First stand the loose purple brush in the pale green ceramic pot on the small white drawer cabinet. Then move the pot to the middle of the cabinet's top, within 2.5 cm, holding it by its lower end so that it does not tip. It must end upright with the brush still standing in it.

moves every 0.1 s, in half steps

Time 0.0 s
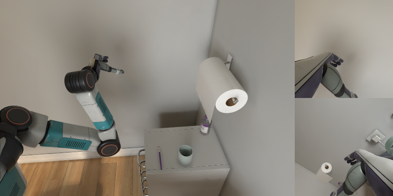C539 R523618279502494600600504499093t515490622i521603619m504605623r487605619l472602598e432636186 L458598425566543562563513424093t515510622i521397619m504395623r487394619l472399598e449663376

hold
Lm500501500
R500498500 Li498500500m500515501r500508502l500502501
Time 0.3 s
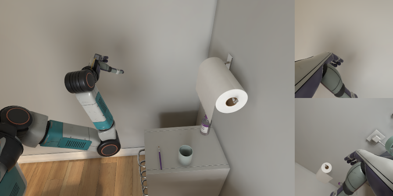C539 R523618279502494600600504499093t515490622i521603619m504605623r487605619l472602598e432636186 L458598425566543562563513424093t515510622i521397619m504396623r487394619l472399598e449663376

Li496500500m500539494r500536501l501519507
Li495500500m501558477r501558485l504543503
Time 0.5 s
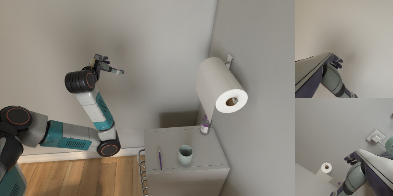C539 R523618279502494600600504499093t515490622i521603619m504605623r487605619l472602598e432636186 L459598425566543562563513424086t515510622i519397619m504420622r487415622l472408603e449663376

Lm502553465r503562465l509561482
Lm502532470r504541461l509550468
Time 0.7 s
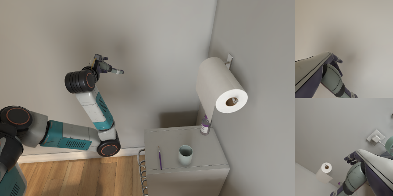C539 R523618279502494600600504499093t515490622i521603619m504605623r487605619l472602598e432636186 L459598425566543562563513424068t515510622i516397619m505457599r489459600l477451597e449663376

Li499500500r503518471l507528470
L497498500m501503493r501503488l503508483
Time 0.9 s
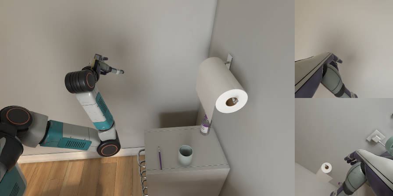C539 R523617279502494600600504499093t515490622i521603619m504605623r487605619l472602598e432636186 L459598425566543562563513424065t515510622i516397619m506463589r491468583l481467575e449663376

Lr500501494l502502494
L502504510501504501500t500496500i500503501l501501497
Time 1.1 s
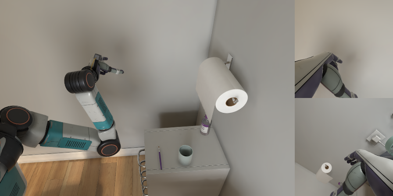C539 R523617279502494600600504499093t515490622i521603619m504605623r487605619l472602598e432636186 L459598425566543561563513423065t515510622i516397619m506463587r491468580l481467572e449663376

L506510525502512504500t500492500i500506502r500501497
L511522541500520508500t500490500i499509503
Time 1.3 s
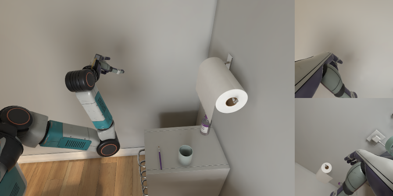C539 R523617279502494600600504499093t515490622i521603619m504605623r487605619l472602598e432636186 L460600428568545558558515420058t515505622i516401620m506463587r491468579l481468571e448665377

L517534552503528511500t500489500i499510503
L524542553505532513500t500490496i499511497
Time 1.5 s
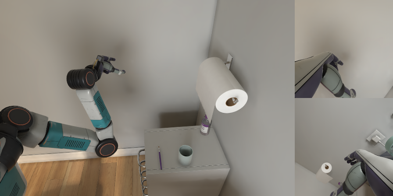C539 R523617279502494600600504499093t515490622i521603619m504605623r487605619l472602598e432636186 L462605434573547550547519414048t515498622i515407621m506463587r491468578l481468571e445668378

L528548549503534514500t500488489i500511491
L534552537503534514500t500490487i501511485e456536508
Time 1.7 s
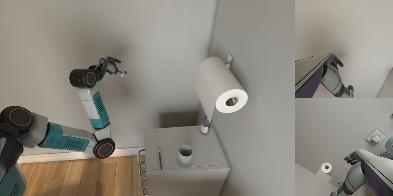C539 R523617279502494600600504499093t515490622i521603619m504605623r487605619l472602598e432636186 L466610439576551541534522409036t515490616i515415617m506463587r491468578l481468571e441672379

L536556526505532513500t501491488i502510486e453538503
L536558514505532513500t501492492i502510491e448540506
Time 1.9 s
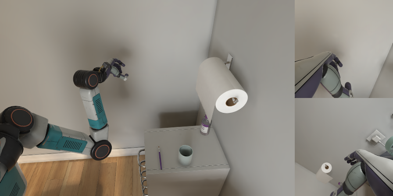C539 R523618280502494600600504499093t515490622i521603619m504605623r487605619l472602598e432636186 L470617441578554532522525406028t516485608i516421607m506463587r491468578l481468571e435676380

L535560503503534514500t501491495i501510497e440538512
L535558495502534513500t501490497i501510499e440534512
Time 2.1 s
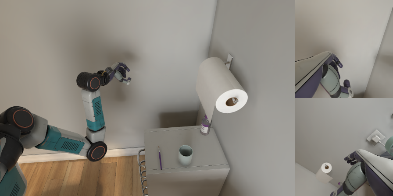C539 R523617280502494600600504499093t515490622i521603619m504605623r487605619l472602598e432636186 L475624440578558522507527404019t517480605i517427605m507464587r491468578l481468571e429680381

L535558486502534513500t501489498i500505500
L535556478503534514500t501494499i501505500
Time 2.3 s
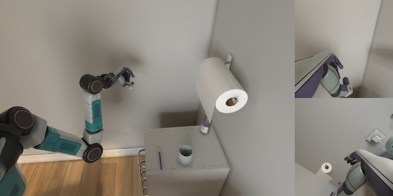C539 R523618279502494600600504499093t515490622i521603619m504605623r487605619l472602598e432636186 L479630438577562512493528404011t517473604i517431605m507464587r491468578l481468571e423683381

L533554474505532513500t500499500i500504500
L532554469503532511500t500501500
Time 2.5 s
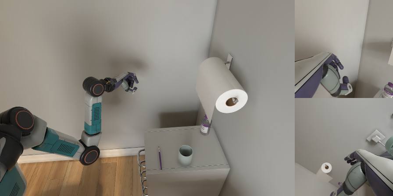C539 R523617279502494600600504499093t515490622i521603619m504605623r487605619l472602598e432636186 L482637435575566504480529406009t517473604i518434605m507464587r491468578l481468571e419686380

L532552466502534513500t500499500
L530550465503534514500t500499499i500501499
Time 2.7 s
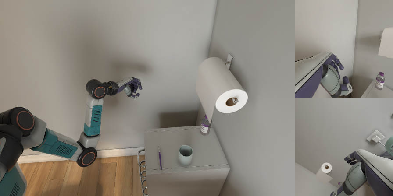C539 R523618279502494600600504499093t515490622i521603619m504605623r487605619l472602598e432636186 L485641431573569497470528409009t517473604i518435605m507464587r491468578l481468571e416688379

L529550464503534514500t500497499i501504498m500501499r500501498l501500499
L529550464503534514500t500499500i500500499m499500500r500501500l501499500
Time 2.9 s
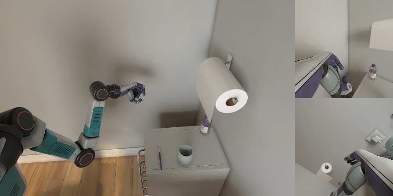C539 R523617279502494600600504499093t515490622i521603619m504605623r487605619l472602598e432636186 L488647427568573489457527414007t517472604i518435605m507464587r491468578l481468571e413689379

L527548462503532514500t500499500i500501500r500500499
L526548461502532513500t500499500i499498501m500500501r500500501
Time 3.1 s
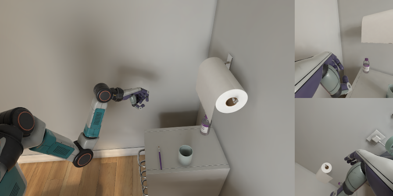C539 R523617280502494600600504499093t515490622i521603619m504605623r487605619l472602598e432636186 L492655421560577480442525423006t517471604i518436604m506464587r491469578l482468570e411689380

L526550458503534511500i500499501r500500499
L526550458503534511500
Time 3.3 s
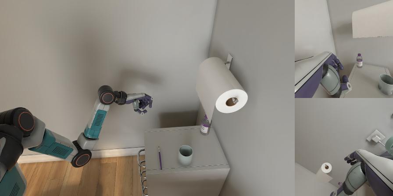C539 R523617279502494600600504499093t515490622i521603619m504605623r487605619l472602598e432636186 L495660416554580473431523431005t517470604i518435605m506464587r491469578l482467570e409690380

L524550460503534514500r500500499
L524548460503534514500
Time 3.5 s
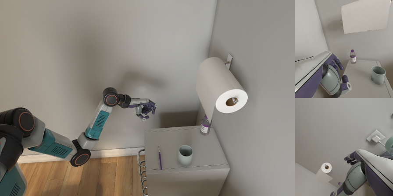C539 R523617279502494600600504499093t515490622i521603619m504605623r487605619l472602598e432636186 L497666412545583468421520442005t517470604i518435605m506464587r491468578l482467570e407690382

L524550460503532514500
L521552460502532513500
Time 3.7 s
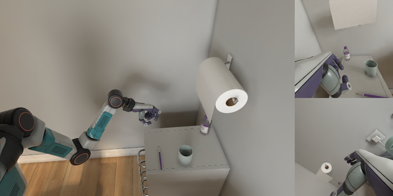C539 R523617279502494600600504499093t515490622i521603619m504605623r487605619l472602598e432636186 L500672407536586464414516452005t517470604i518435605m506464587r491468578l482467570e407689383

L520552461502534513500
L521554463503534514500
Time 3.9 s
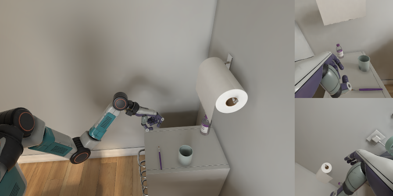C539 R523617279502494600600504499093t515490622i521603619m504605623r487605619l472602598e432636186 L502678402527588460407512464005t517470604i518435605m506464587r491468578l482467570e407689384

L520556464505532513500
L517556467503532511500
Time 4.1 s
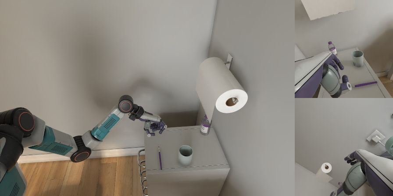C539 R523618279502494600600504499093t515490622i521603619m504605623r487605619l472602598e432636186 L503685398517590459403508476005t517470604i518435605m506464587r491468578l482467570e408688386

L515558470502532513500
L511558477503528511500
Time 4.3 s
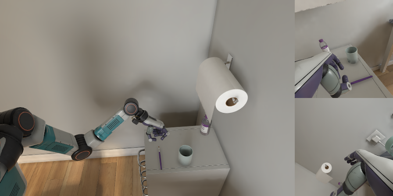C539 R523617279502494600600504499093t515490622i521603619m504605623r487605619l472602598e432636186 L505690396510590458401504486005t517470604i518435605m506464587r491468578l482467570e409687387

L508552486503520508500
L505538491502512504500
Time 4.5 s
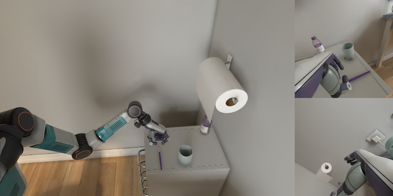C539 R523617279502494600600504499093t515490622i521603619m504605623r487605619l472602598e432636186 L505697394502591459400500495005t517470604i518435605m506464587r491468578l482467570e410686388

L501524496
L499512499e500504492
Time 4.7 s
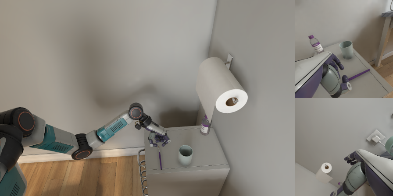C539 R523617279502494600600504499093t515490622i521603619m504605623r487605619l472602598e432636186 L505700393501591459400500497005t517470604i518435605m506464587r491468578l482467570e410687388

hold
hold
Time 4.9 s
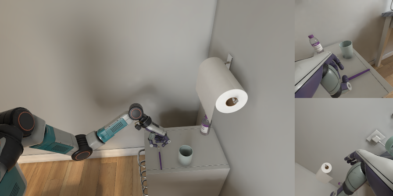C539 R523617279502494600600504499093t515490622i521603619m504605623r487605619l472602598e432636186 L505700393502591459400500496005t517470604i518435605m506464587r491468578l482467570e410687387

hold
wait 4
L498512493
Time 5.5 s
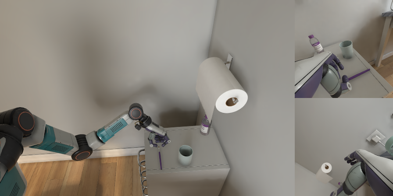C539 R523617279502494600600504499093t515490622i521603619m504605623r487605619l472602598e432636186 L505700393502591459400500496005t517470604i518435605m506464587r491468578l482467570e410687387

L498526487
L498534487
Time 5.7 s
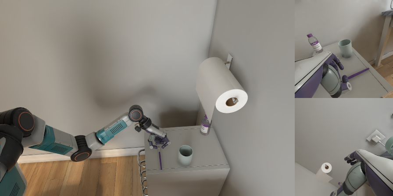C539 R523617279502494600600504499093t515490622i521603619m504605623r487605619l472602598e432636186 L505703392502591459400500496005t517470604i518435605m506464587r491468578l482467570e409688386

L500534492
L500530497
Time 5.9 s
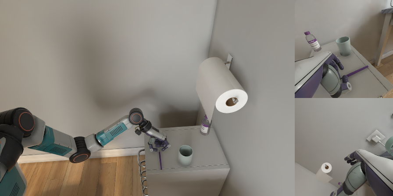C539 R523618280502494600600504499093t515490622i521603619m504605623r487605619l472602598e432636186 L505707391502591459400500496005t517470604i518435605m506464587r491468578l482467570e408689384

L499524499
L500516500500498500500
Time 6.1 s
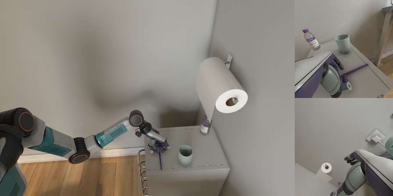C539 R523617280502494600600504499093t515490622i521603619m504605623r487605619l472602598e432636186 L505710391502591459400500496005t517470604i518435605m506464587r491468578l482467570e407689384

L500510500
hold
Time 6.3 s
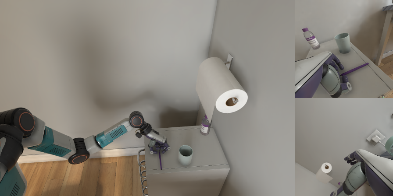C539 R523617279502494600600504499093t515490622i521603619m504605623r487605619l472602598e432636186 L505711391502591459400500496005t517470604i518435605m506464587r491468578l482467570e407689384

hold
hold
L500500500
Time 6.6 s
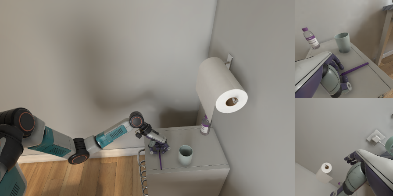C539 R523617279502494600600504499093t515490622i521603619m504605623r487605619l472602598e432636186 L505711391502591459400500495005t517470604i518435605m506464587r491468578l482467570e407689384

L500502500
hold
